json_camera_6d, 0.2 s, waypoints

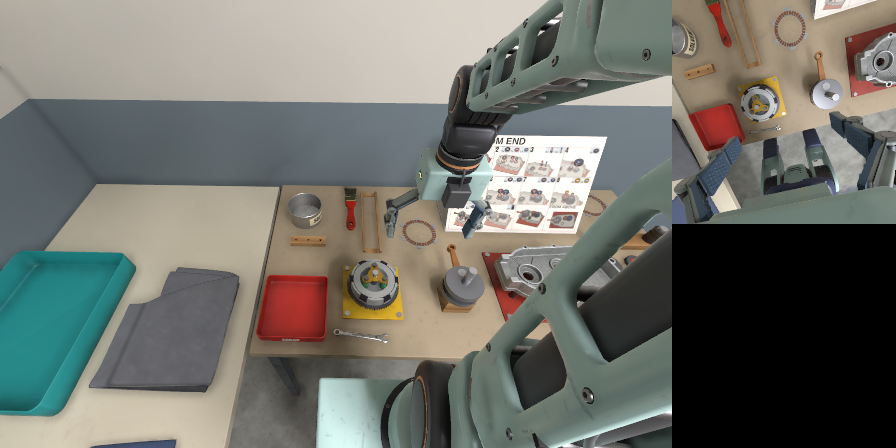R 182 19 578, 0 63 77, 100 2 -1, 138. Base. Camera 753, 0 -63 -77
{"arm": {"position": [0.182, 0.019, 0.578], "rotation": [0.020, -0.773, 0.634, 1.000, 0.015, -0.014], "gripper": 0.138}, "base": [0.000, 0.000, 0.000]}

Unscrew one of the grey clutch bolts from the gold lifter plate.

{"arm": {"position": [0.181, 0.020, 0.579], "rotation": [0.021, -0.773, 0.635, 1.000, 0.016, -0.013], "gripper": 0.098}, "base": [0.000, 0.000, 0.000]}
